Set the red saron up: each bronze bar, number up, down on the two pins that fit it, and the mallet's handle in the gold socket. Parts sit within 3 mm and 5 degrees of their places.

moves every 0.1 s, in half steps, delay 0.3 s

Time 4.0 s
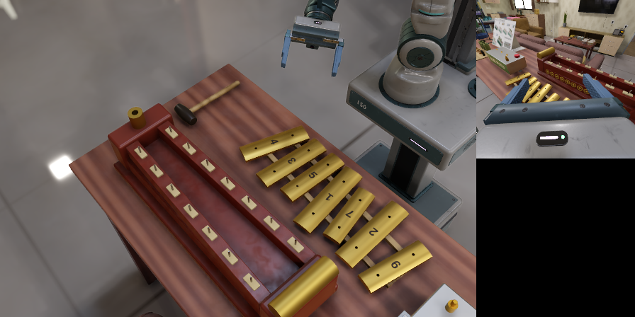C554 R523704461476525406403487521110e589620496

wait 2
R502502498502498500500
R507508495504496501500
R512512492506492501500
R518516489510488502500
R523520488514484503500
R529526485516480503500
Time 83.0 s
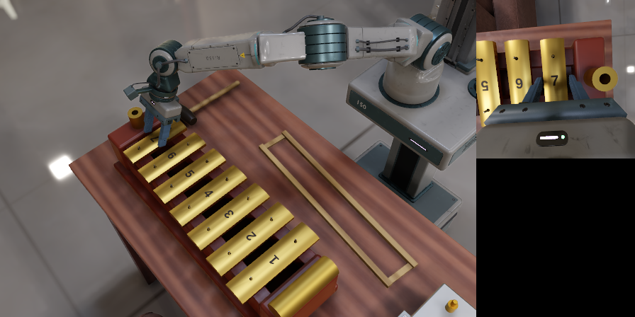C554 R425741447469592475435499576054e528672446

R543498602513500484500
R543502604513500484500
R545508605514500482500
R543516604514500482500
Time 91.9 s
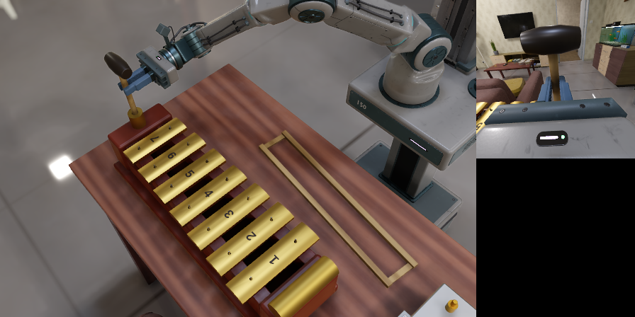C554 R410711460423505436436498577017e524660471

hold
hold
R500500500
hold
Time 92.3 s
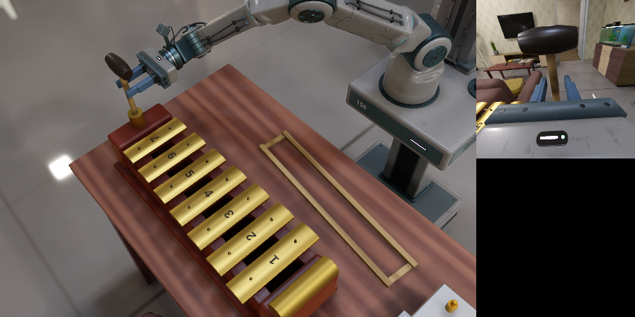C554 R410711460423505436436498577034e524660471

R507500505
R517500516
R537494532
R554488545
R563474553
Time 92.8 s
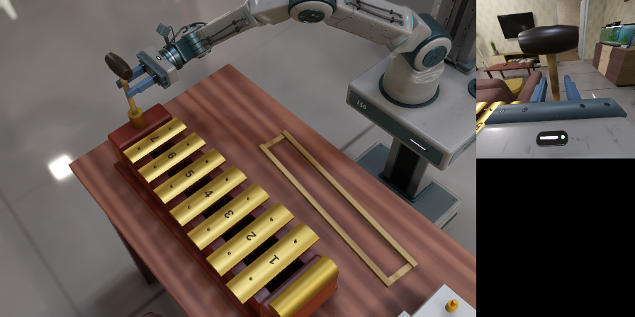C554 R410711460423505436436498577034e524660472

R563460551
R553458543
R539466530
R521478516
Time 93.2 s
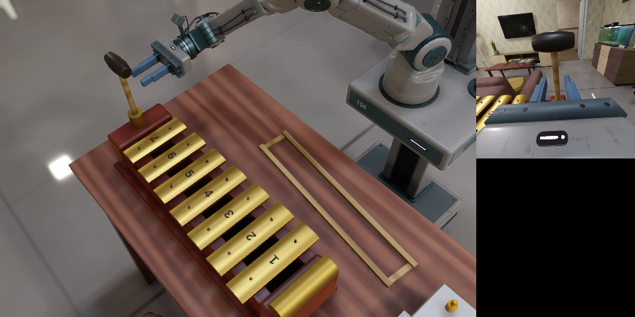C554 R420708469423505436436498577034e529653474

R509490508
hold
hold
hold
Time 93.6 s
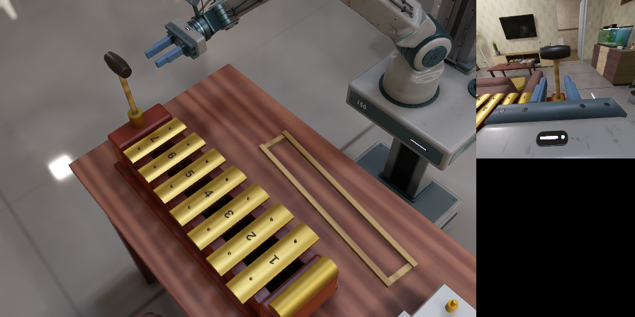C554 R429701476423505436436498577034e535646477

hold
hold
hold
hold
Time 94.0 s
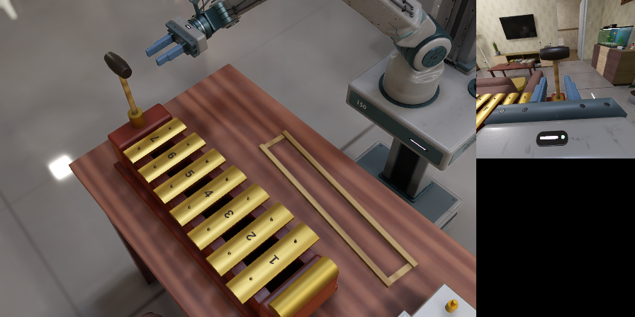C554 R429701476423505436436498577034e535646478

hold
hold
hold
hold
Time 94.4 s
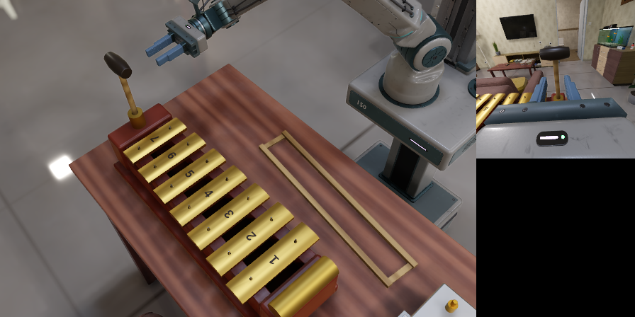C554 R429701476423505436436498577034e535646478

hold
hold
hold
hold
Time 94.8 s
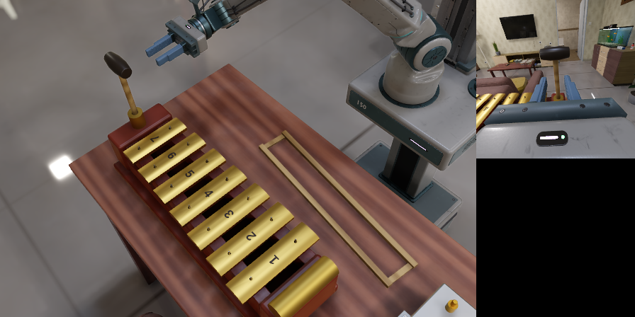C554 R429701476423505436436498577034e535646478

hold
hold
hold
hold
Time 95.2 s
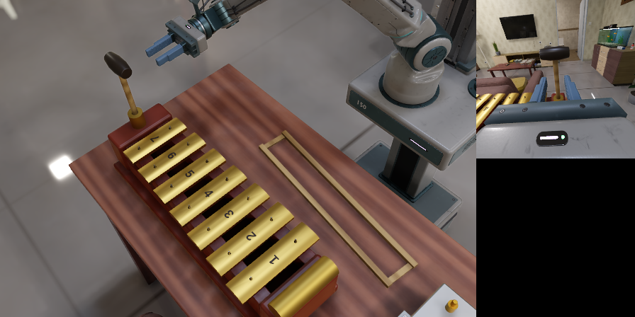C554 R429701476423505436436498577034e535646478

done
